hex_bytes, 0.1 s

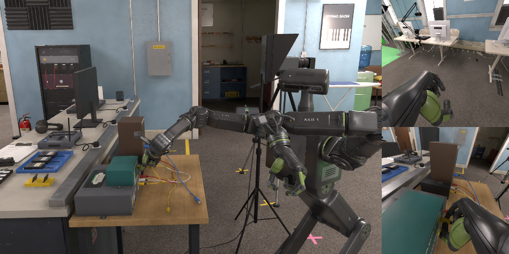R -231 568 1360, -51 86 2, 4 0 100, 0, tips 18 38 106, 18 59 107, 6 45 63, -10 43 56, -22 42 51. L 237 409 798, -38 85 -36, -70 -1 71, 12, tips 17 -27 106, 18 -66 108, 6 -43 74, -10 -40 66, -21 -39 59. Base. Camera 1516, 0 26 96, 100 1 0

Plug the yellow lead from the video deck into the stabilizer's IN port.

8037F87FB800800800FFF8008008008008008008008008008008008008008008007FD7FA7FD800800800E03800800800800800800800800800800800800800800800800800800
